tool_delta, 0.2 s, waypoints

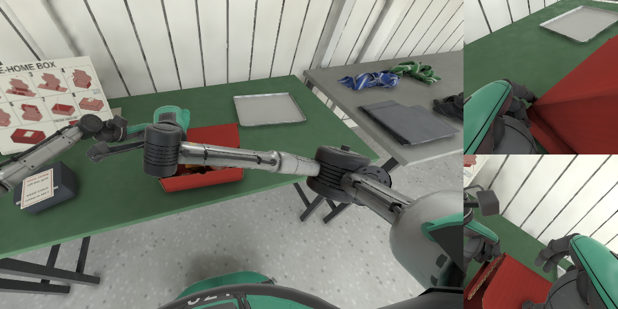R -153 337 346, -9 91 41, -18 -42 89, 48, tips 15 15 124, 24 78 125, 6 78 125, -10 40 66, -21 39 59. L -239 484 430, 49 87 -13, -26 0 -97, 61, tips 15 5 124, 15 -98 125, 6 -43 74, -10 -40 66, -21 -39 60. Base. Head -11 46. Camera 560, 1 77 64, 100 -2 0

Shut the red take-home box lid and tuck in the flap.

R500491522504500500501t500500500i500500500m500502500r500501500l500500500 L500500500t500500501i501501500m500500500r500500500l500500500 B500500500
